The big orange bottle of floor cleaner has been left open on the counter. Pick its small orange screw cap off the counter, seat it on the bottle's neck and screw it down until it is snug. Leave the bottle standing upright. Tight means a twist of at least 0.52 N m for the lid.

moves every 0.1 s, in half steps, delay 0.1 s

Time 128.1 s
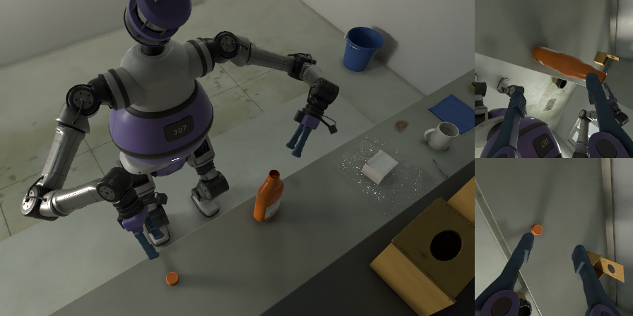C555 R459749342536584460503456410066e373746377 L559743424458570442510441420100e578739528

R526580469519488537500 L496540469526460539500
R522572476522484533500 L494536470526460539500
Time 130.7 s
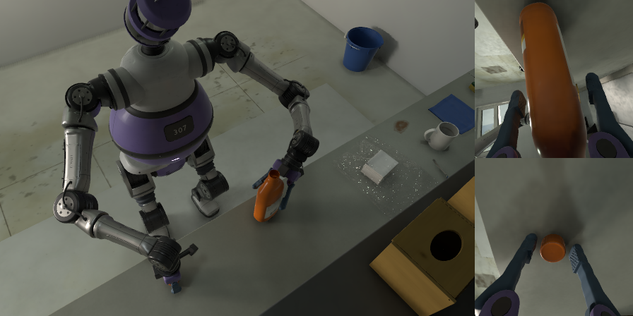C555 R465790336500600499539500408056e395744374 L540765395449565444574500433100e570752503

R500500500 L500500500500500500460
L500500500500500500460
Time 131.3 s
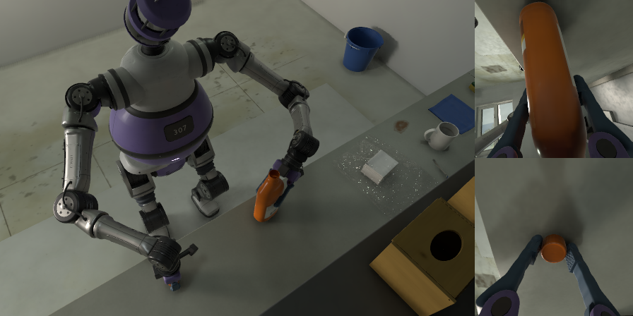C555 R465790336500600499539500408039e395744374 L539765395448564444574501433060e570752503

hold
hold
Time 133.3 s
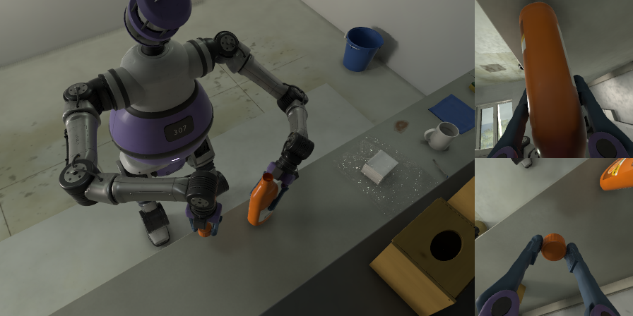C555 R492738357500600500598500483038e416701371 L534762390448565444574501433060e568752497

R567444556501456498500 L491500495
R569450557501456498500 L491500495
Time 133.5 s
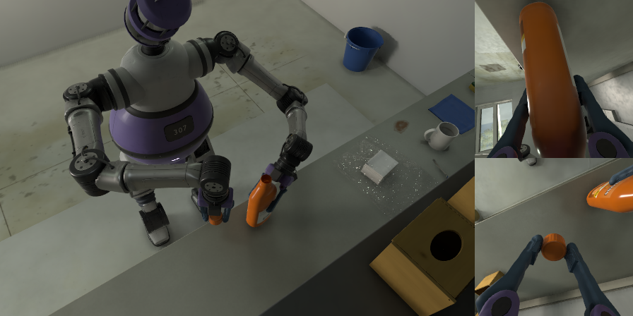C555 R502729365499600500600501504038e427694377 L532763389448565444574501433060e567752495

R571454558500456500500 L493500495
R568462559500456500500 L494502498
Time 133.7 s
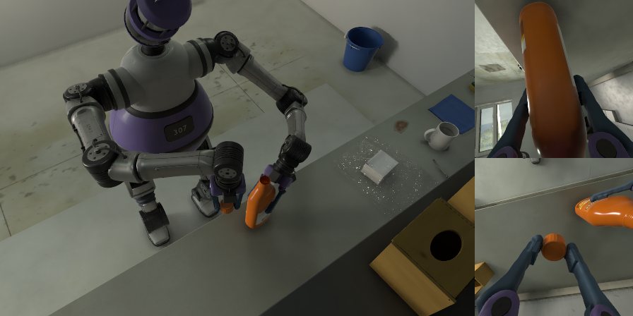C555 R510724371500600500598500521038e436690383 L531763388448565444574501433060e567753495

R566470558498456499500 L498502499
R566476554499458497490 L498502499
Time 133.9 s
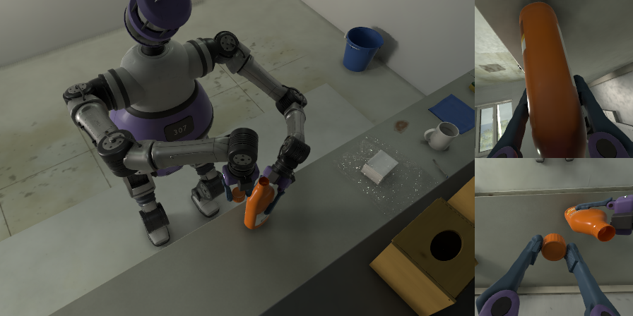C555 R517720377499600501593500537038e444688390 L531764387448565444574501433060e566753495

R558484546501462498490 L498502499
R547492540500468500490 L497502501
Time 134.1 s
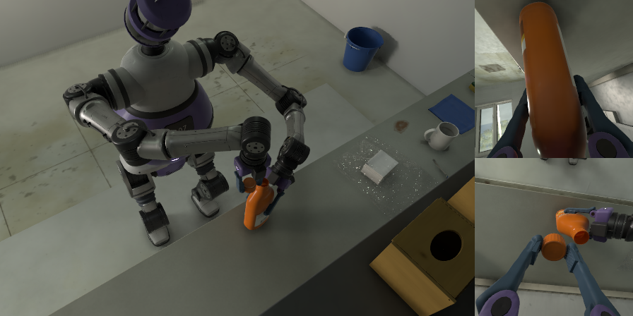C555 R523718382500600500588500548038e448687394 L531764387448565444574501433060e566753494

R536496530498474499500
R524500522498482499500 L499498502
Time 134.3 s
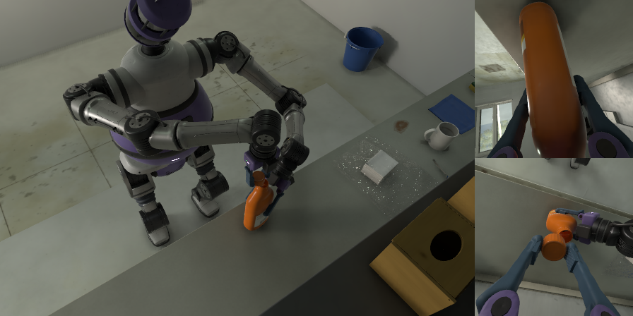C555 R529717387499600501579500561037e456686404 L530765387448564444574501433060e566754494

R511500510501490498500
R503500503
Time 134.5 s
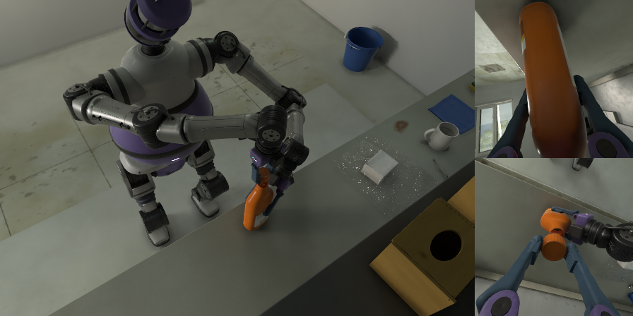C555 R532717389500600500576500565037e457686406 L530765387449564443574500433060e566754495

R500500500500500500500
hold
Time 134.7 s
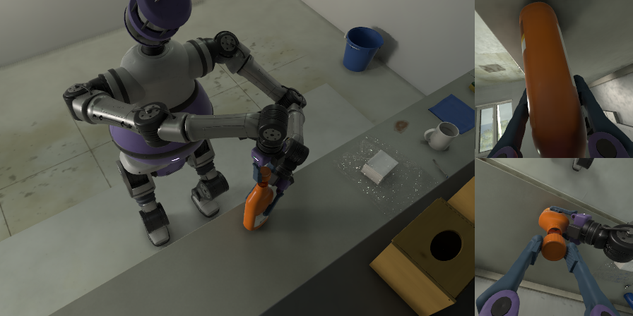C555 R532717389500600501575499566037e457686406 L530765387449564444574501433060e566754495

hold
R499510502
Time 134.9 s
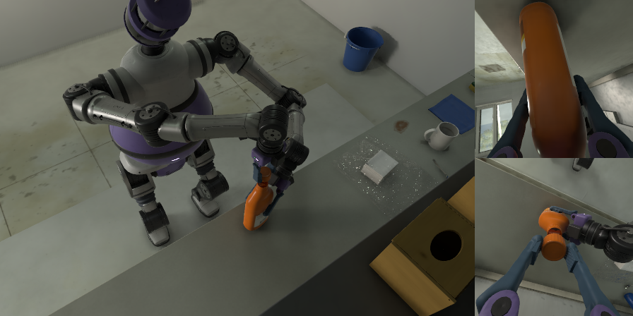C555 R532717389500600500575500566037e458686407 L530765387448564443574500433060e566754495

R499522502
R499530502
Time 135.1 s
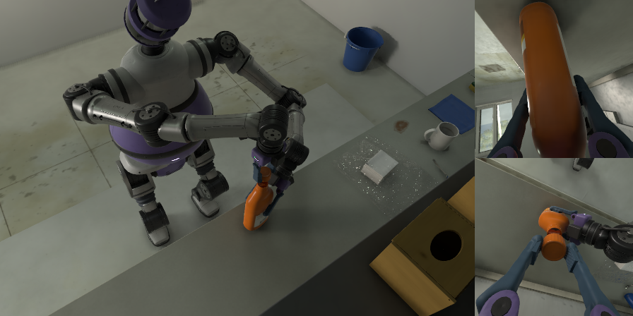C555 R532718389500600500575500566037e457687406 L530765387448564443574500433060e566754495

R501532503
R499526502
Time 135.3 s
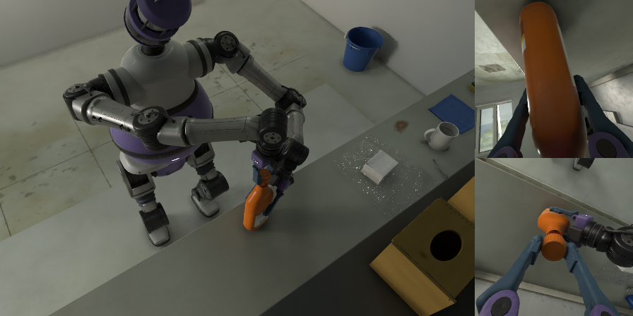C555 R532722389500600500575500566037e456689404 L530765387448564444574501433060e566754495

R500520500
R500510500
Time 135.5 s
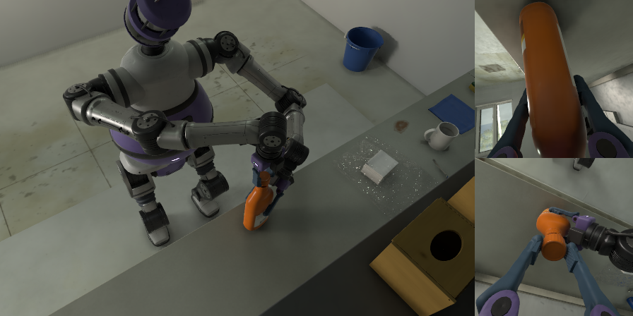C555 R532725389500600500575500566037e456690402 L530765387448564444574501433060e566754495

R499502502498500499500
hold
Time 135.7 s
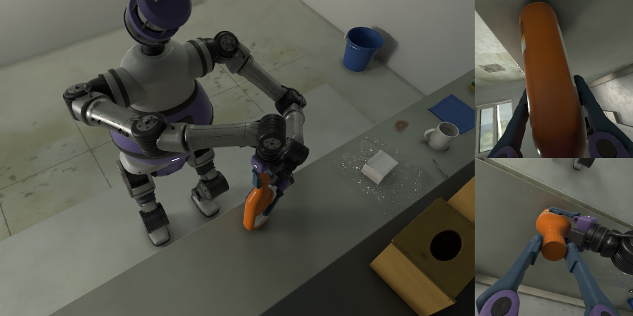C555 R532726389500600500575500566037e455691401 L530765387448564444574501433060e566754495

hold
R500500500
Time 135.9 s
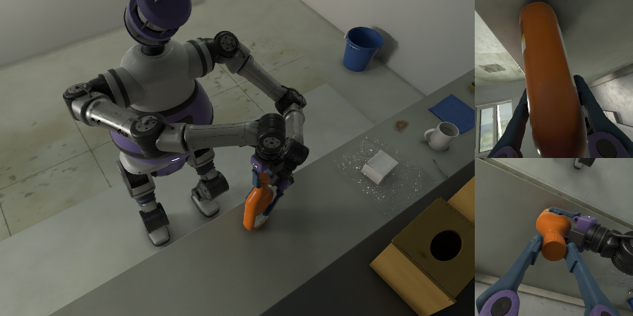C555 R532726389500600499575500566037e455691401 L530765387448564444574501433060e566754495

R500504500
R500508500
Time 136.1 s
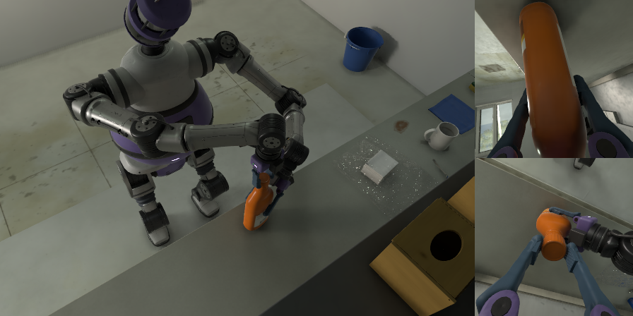C555 R532726389500600500575500566037e455691401 L530765387448564443574501433060e566754495

R500510500
R500510500
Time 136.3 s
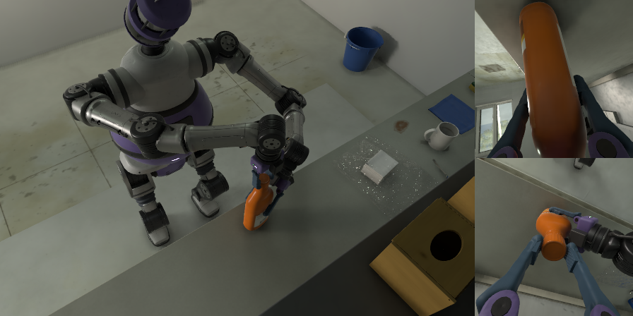C555 R532728389500600500575500566037e455692400 L530765387448564444574501433060e566754495

R500510500
R500510500
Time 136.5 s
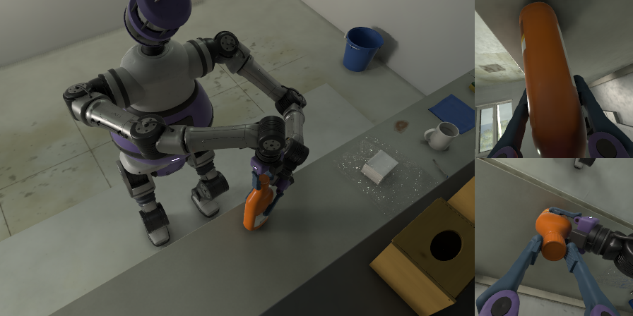C555 R532729389500600500575500566037e455692400 L530765387448564444574501433060e566754495

R500510500
R500510500
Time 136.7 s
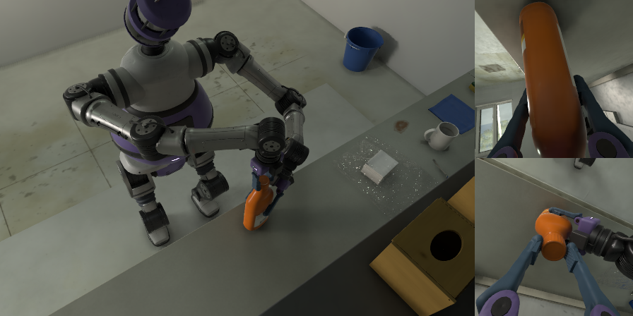C555 R532730389500600500575500566037e455693400 L530765387448564444574501433060e566754495

R500512500
R500510500
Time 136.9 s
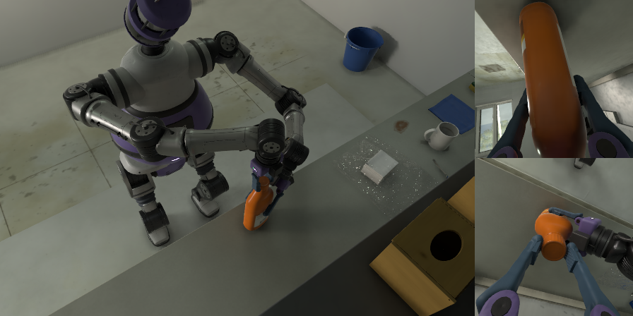C555 R532731389500600500575500566037e454694399 L530765387448564443574501433060e566754495

R500506500
hold
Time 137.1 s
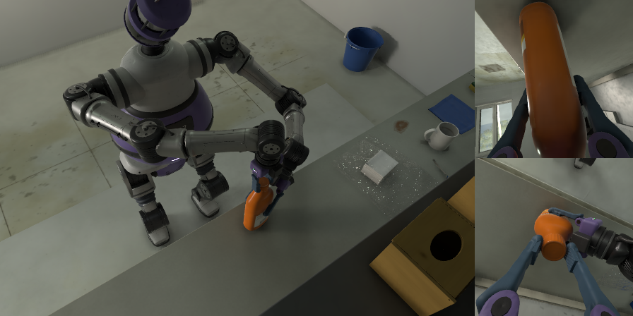C555 R532732389500600500575500566037e454694399 L530765387449564443574501433060e566754495

hold
R500502500500518500500
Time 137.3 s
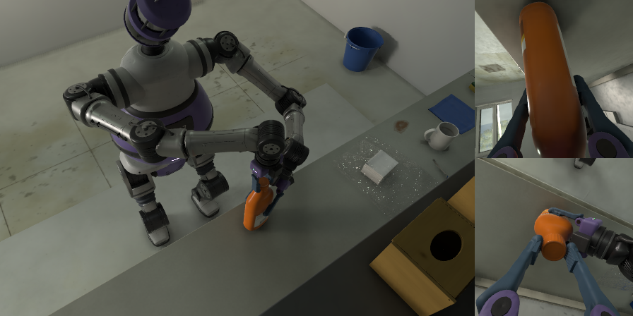C555 R532732389500600500575500566037e454694399 L530765387449564443574501433060e566754495

R500504500500538500500
R500504500500556500500
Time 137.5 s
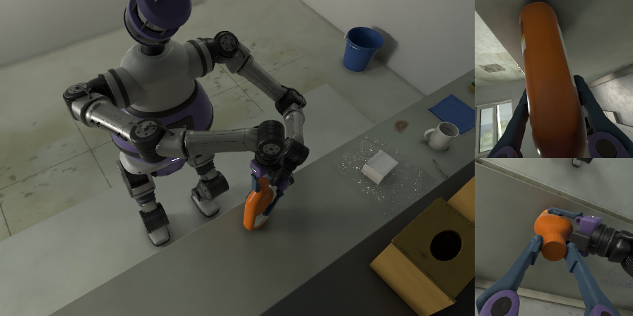C555 R532732389500600500584500555037e454694399 L530765387449564443574501433060e566754495

R500504500500572500500
R500504500500590500500
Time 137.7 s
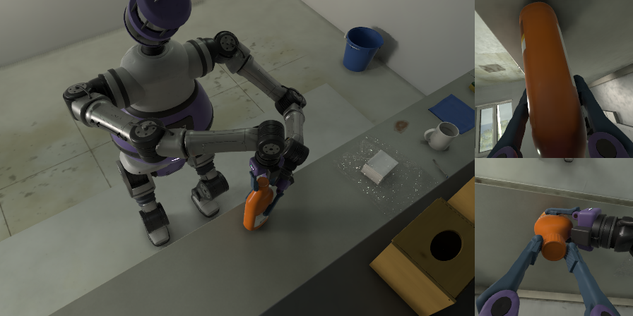C555 R532732389500600500595500531037e454694399 L530765387449564443574501433060e566754495

R500504500500604500500
R500504500500610500500
